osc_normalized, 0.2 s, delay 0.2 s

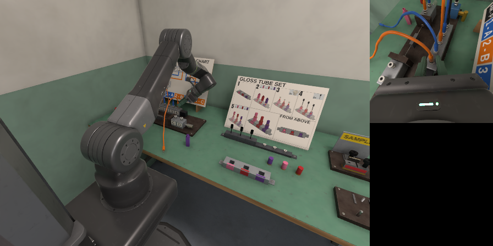R 664 165 93, -31 71 -64, 92 40 -1, 22. Base. Camera -140 -344 562, 72 43 -54, 50 -87 -2

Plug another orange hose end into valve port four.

[-0.021, 0.067, 0.028, 0.000, 0.000, 0.000, 0.60, 0.000, 0.000, 0.000]
